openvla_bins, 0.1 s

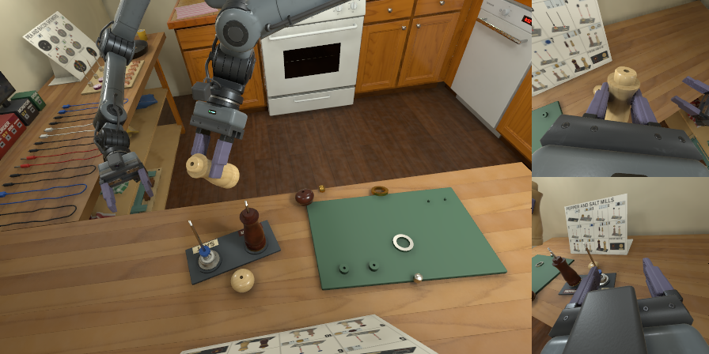R -326 50 700, 47 71 -52, -88 40 -25, 78. L -117 -17 571, -28 96 11, -85 -29 43, 40. Base. Camera 686, -11 -69 -71

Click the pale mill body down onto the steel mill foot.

128 128 128 128 128 128 212 118 134 126 104 114 128 1 128 128 128
